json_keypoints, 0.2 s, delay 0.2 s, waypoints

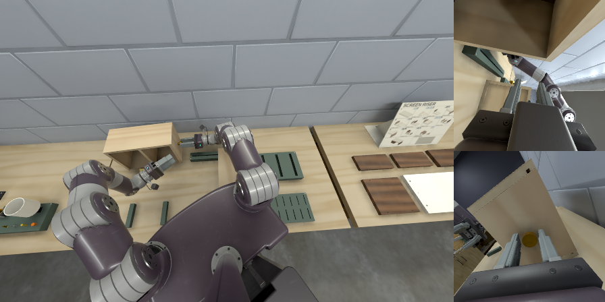R 564 -99 898, 44 90 1, 83 -41 -37, 38. L 453 1 972, 13 -99 0, 1 1 100, 34. Base. Head -34 60. Camera -1 -38 1676, 41 -28 -87, -57 -82 0
{"right": {"points": [511.3, -206.9, 897.5, 540.0, -87.4, 908.9, 588.4, -111.1, 887.5]}, "left": {"points": [438.1, 119.8, 971.3, 453.6, 0.9, 998.8, 452.9, 0.6, 944.7]}, "base": [0.0, 0.0, 0.000], "head": [-0.601, 1.050]}

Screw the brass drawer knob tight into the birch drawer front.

{"right": {"points": [510.3, -206.6, 897.4, 541.5, -88.3, 890.3, 584.0, -109.0, 905.8]}, "left": {"points": [437.6, 119.6, 971.2, 453.1, 0.8, 998.7, 452.5, 0.5, 944.7]}, "base": [-0.5, -0.1, 0.000]}
